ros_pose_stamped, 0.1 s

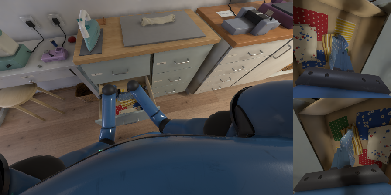R 552 -13 580, 44 0 -90, -90 0 -44, 3. L 552 131 579, 44 0 -90, 90 0 44, 3. Base. Camera 93 -15 1274, 47 -11 -88, -23 -97 0
right_pose: {position: {x: 0.5521, y: -0.0128, z: 0.5796}, orientation: {x: -0.689, y: 0.688, z: -0.160, w: 0.161}}
right_gripper: {position: 0.0028}
left_pose: {position: {x: 0.5520, y: 0.1306, z: 0.5792}, orientation: {x: 0.689, y: 0.689, z: 0.158, w: 0.160}}
left_gripper: {position: 0.0027}
base: {forward: 0.0000, left: 0.0000, turn_left: 0.000}

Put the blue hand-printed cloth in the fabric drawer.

right_pose: {position: {x: 0.5358, y: -0.0127, z: 0.5735}, orientation: {x: -0.695, y: 0.694, z: -0.133, w: 0.134}}
right_gripper: {position: 0.0000}
left_pose: {position: {x: 0.5363, y: 0.1305, z: 0.5735}, orientation: {x: 0.694, y: 0.695, z: 0.129, w: 0.133}}
left_gripper: {position: 0.0000}
